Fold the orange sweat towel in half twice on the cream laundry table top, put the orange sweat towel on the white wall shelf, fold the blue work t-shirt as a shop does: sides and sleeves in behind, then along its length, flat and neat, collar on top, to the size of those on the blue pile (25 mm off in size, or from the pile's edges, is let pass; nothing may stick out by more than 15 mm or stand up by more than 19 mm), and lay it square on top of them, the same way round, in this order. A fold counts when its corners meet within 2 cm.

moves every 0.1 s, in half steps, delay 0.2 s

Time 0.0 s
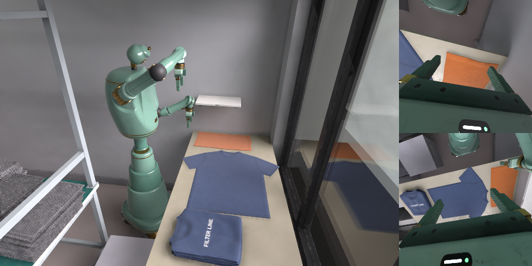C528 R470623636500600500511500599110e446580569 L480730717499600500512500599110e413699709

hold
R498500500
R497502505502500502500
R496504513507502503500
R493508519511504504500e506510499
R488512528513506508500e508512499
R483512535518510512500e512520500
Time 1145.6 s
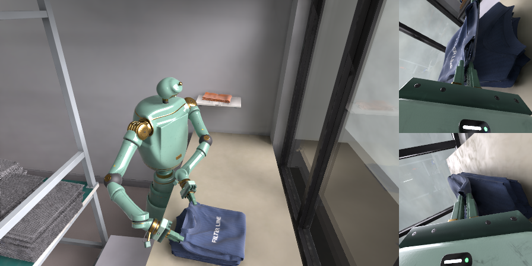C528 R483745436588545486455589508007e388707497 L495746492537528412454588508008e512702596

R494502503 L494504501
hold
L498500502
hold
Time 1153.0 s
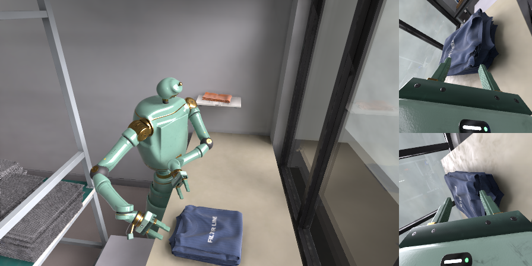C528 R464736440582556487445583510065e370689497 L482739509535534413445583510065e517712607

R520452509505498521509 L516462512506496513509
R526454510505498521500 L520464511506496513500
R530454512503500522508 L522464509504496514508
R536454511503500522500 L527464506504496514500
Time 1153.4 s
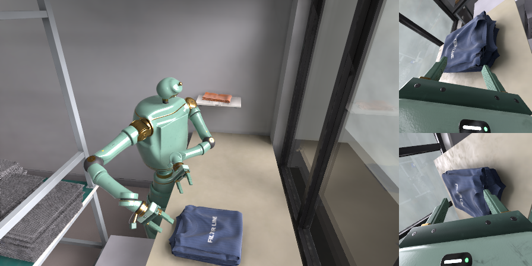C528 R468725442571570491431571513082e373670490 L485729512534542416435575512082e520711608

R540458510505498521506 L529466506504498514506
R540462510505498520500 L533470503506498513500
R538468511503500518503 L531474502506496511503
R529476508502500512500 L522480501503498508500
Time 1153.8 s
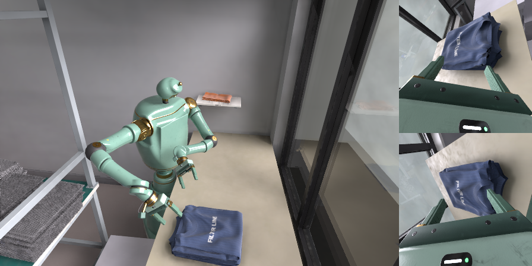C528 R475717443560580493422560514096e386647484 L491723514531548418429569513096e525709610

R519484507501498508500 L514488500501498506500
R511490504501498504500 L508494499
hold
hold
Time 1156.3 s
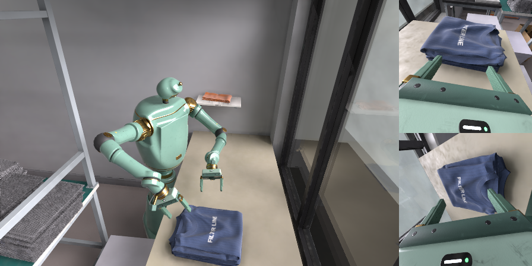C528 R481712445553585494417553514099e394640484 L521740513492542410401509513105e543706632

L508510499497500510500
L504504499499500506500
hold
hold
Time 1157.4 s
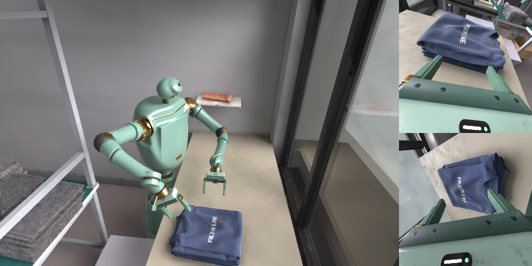C528 R481712445553585494417553514099e394640484 L523742512489541409401500513105e543705632

hold
hold
R496498499
R485498494498500500500
R472498490496498503500
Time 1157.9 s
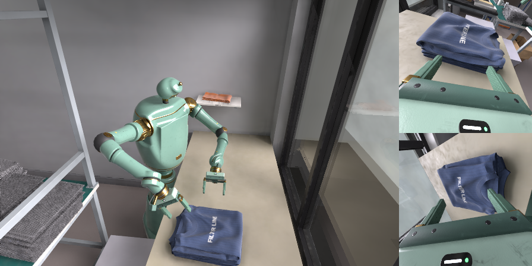C528 R481712445553585494417553514099e394640484 L523742512489541409401500513105e543705632

R460500486494496503500
R449504483492492503500
R441510484492490503500
R437518487493488505500
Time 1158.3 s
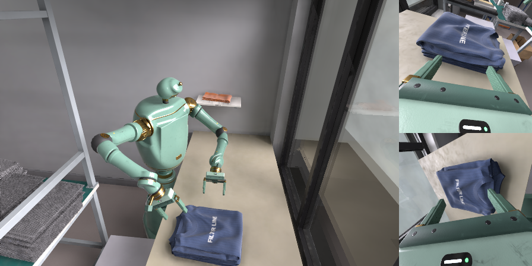C528 R474712442552585493415552511099e387644485 L523742512488541409401500513105e543705632

R441528495495484505500
R450538505495478505500e467560511
R466546517495472505500e477568505
R484552527495466505500e489582508
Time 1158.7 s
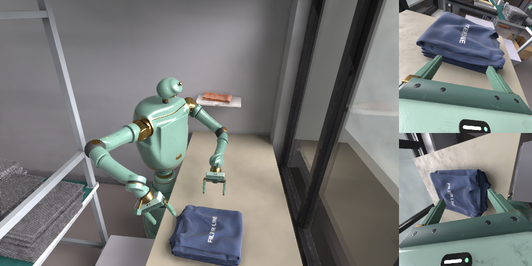C528 R461717440550586494414550499099e377657487 L523742512489541409401500513105e543704632

R507558535495462505500e505592503
R533554544492456503500e522592501
R556544552490450501500e544588496
R575538556486446500500e560582493
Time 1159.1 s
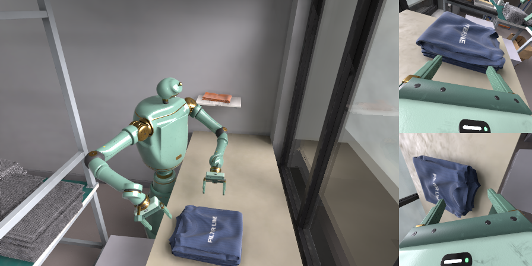C528 R462730448547588505417547469099e378675488 L523742512489541409401500513105e543704632

R591522555482442499500e574570491
R599506556480442499500e586558492
R601490556478444499500e592540491
R600478550474446500500e594522490
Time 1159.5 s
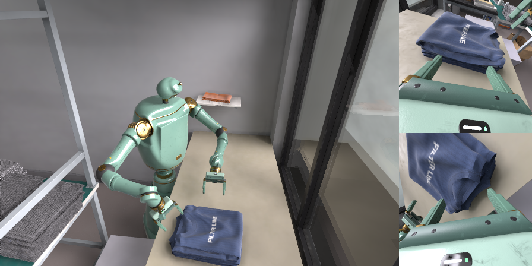C528 R477736458544589514435542436099e393691486 L523742512489541409401500513105e543705632

R593470545472450500500
R583466541472456500500
R572464534474462500500
R557464528478468499500
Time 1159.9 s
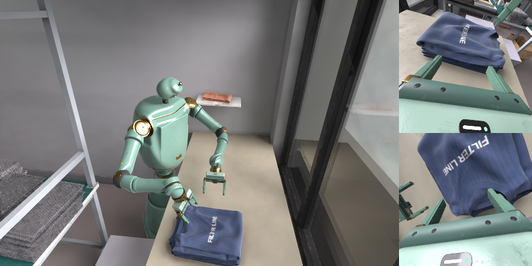C528 R499731469538592512467526409099e413695485 L523742512489541409401500513105e543705632

R544470522484476498500
R528480514488484500500
R513488506
R505494503498498498500
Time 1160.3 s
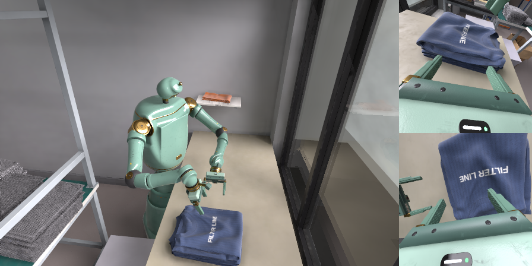C528 R511724474536593506488511401099e424693485 L523742512489541409401500513105e543705632

hold
R498500500
hold
R501500504500500500496
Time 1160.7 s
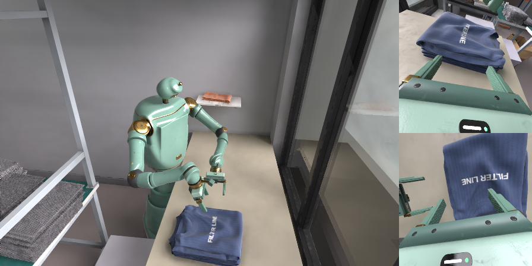C528 R512723474536593505490509401099e424693485 L523742512489541409401500513105e543704632

R503504510
R506510515498502502492
R511516523
R516520530496502503488
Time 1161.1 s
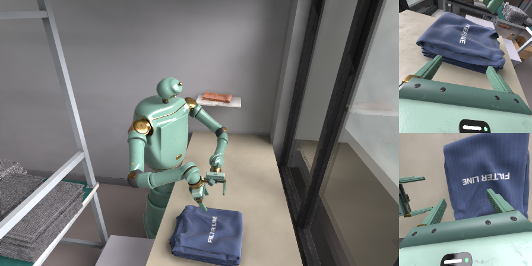C528 R512725476535593504489509401087e425694486 L523742512489541409401500513105e543704632

R517526534494502503500
R517530532495502505489
R515534530495502505500
R512536525495502505489
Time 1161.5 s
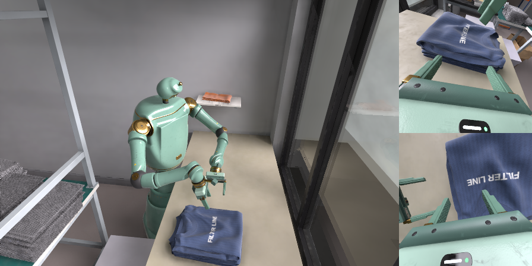C528 R516730483533594501488505401064e428697488 L523742512489541409401500513105e543704632

R509536521494502503500
R506538515496502503496
R503538510498502502500
R501540506
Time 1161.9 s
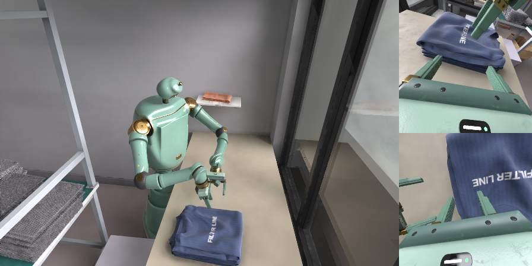C528 R518738487530595497486501401049e431701490 L523742512489541409401500513105e543704632

R499544504
R499544504
R501540504
R500534502498500500497
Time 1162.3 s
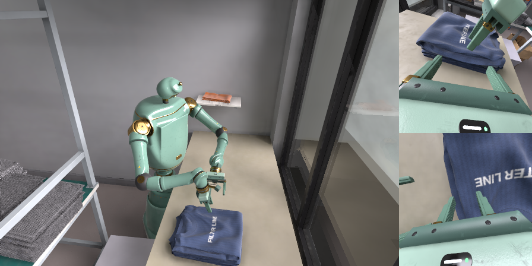C528 R518748488529595497486501401049e430705493 L523742512489541409401500513105e543704632

R498526500
R498514500500500498500
R498506502
hold
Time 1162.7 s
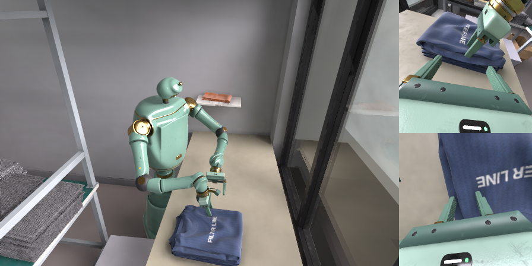C528 R518754488530595496486500401046e430707494 L523742512489541409401500513105e543704632

hold
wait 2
R500502500500500500497
R500504500500500500494
R500506500
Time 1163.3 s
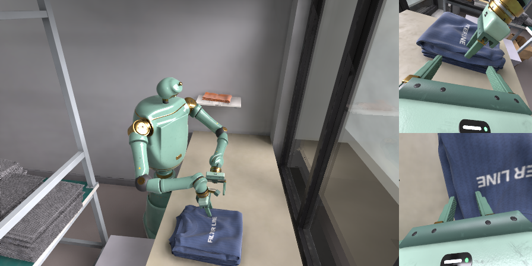C528 R518754488530595496486500401043e430707494 L523742512489541409401500513105e543704632

R500506502
hold
hold
hold
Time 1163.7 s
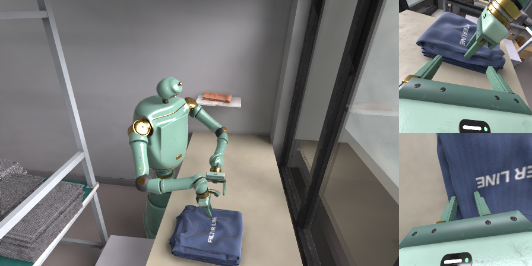C528 R518755488530595496486500401040e430708495 L523742512489541409401500513105e543704632

R500500502500500500491
hold
hold
hold
R500502502502500500494
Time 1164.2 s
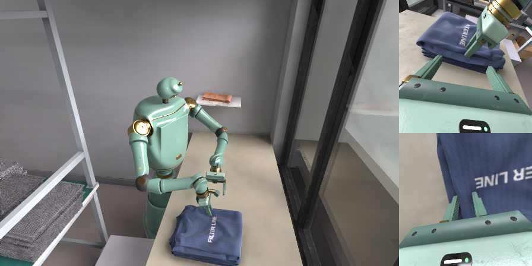C528 R519755488530595495486500401031e430708495 L523742512489541409401500513105e543705632

hold
hold
R498500502500500500493
hold
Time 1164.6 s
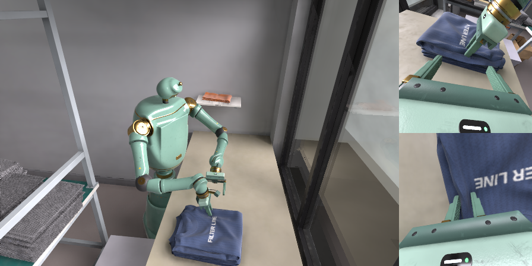C528 R519755488530595496486500401018e430708495 L523742512489541409401500513105e543704632

hold
R500502500502500500493
hold
hold
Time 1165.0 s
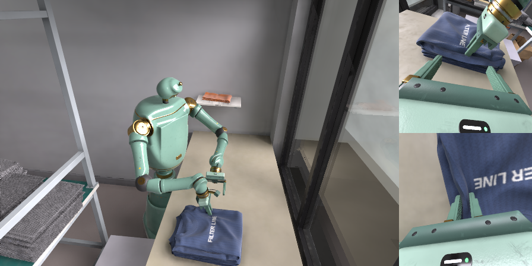C528 R518755488530595496486500401012e430708495 L523742512489541409401500513105e543704632

R500500502500500500496
hold
hold
R500502500500500500495
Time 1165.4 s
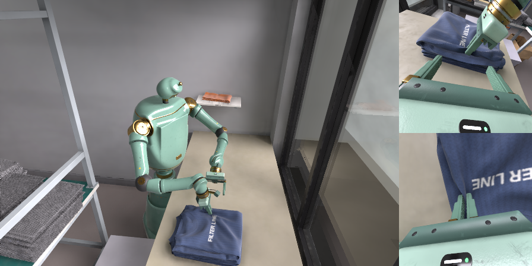C528 R518755488530595496486500401007e430708495 L523742512489541409401500513105e543704632

hold
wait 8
R500498500502500500500
R500494498506498499500
R499488494510496499500
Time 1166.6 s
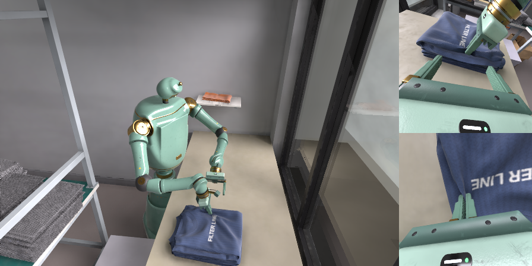C528 R519755488530595496486500401004e430708495 L523742512489541409401500513105e543704632

R499482492512496498500
R497480490514496496500
R496478488516494496500
R498474488518494495500
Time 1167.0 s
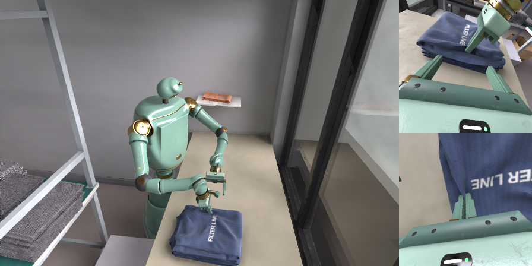C528 R518753487531595504488508401004e429706493 L523742512489541409401500513105e543704632

R498474488518494497500
R499474490518494497500
R499476490518494495500
R497478490516494496500
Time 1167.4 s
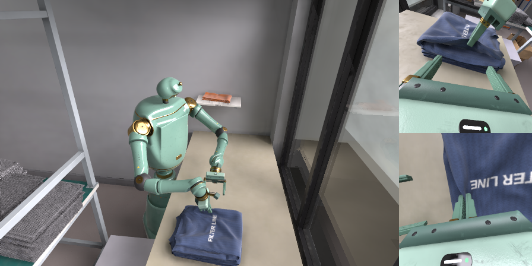C528 R518748484533593517493521402004e430703491 L523742512489541409401500513105e543704632

R497480492512496496500
R499484494510496499500
R499488496508498499500
hold
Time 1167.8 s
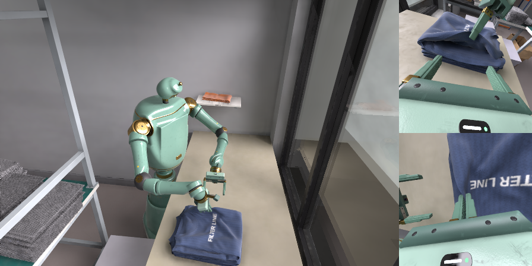C528 R518743482535589528497531405004e431701490 L523742512489541409401500513105e543704632

R498498500
hold
hold
hold
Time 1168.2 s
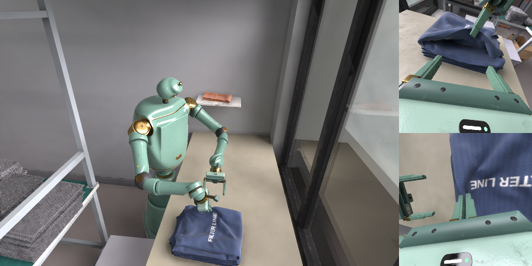C528 R518742482535589531497534406004e431701490 L523742512489541409401500513105e543704632

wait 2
L497500496
L497502490
L494502485
L491502483
L491506479
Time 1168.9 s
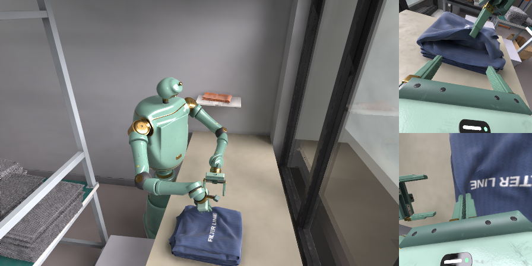C528 R518742482535589531497533406004e431701490 L522742510488541409401500513105e542704630

L491508477
L490510475
L491510479
L491512481
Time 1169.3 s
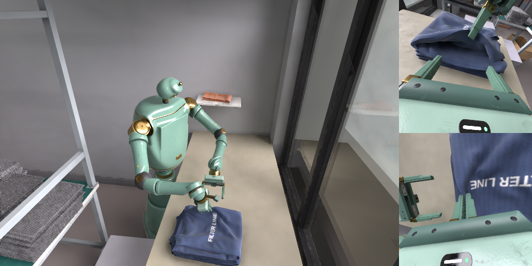C528 R518742482535589530497533406004e431701490 L520745504488541409401500513105e539705624

L491514483
L493514483
L494514485
L494516487
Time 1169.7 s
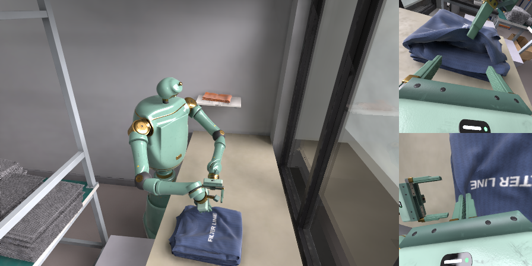C528 R518742482535589530497533406004e431701490 L519747501488541409401500513105e536705620

L494518489
L495522493
L495526493
L497522492500498500500
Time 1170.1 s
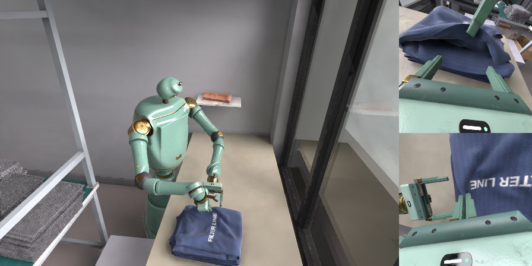C528 R518742482535589531497533406004e431701490 L518752498488541409401500513105e533706616

L496512488
L498506484
L497502480
L497502478
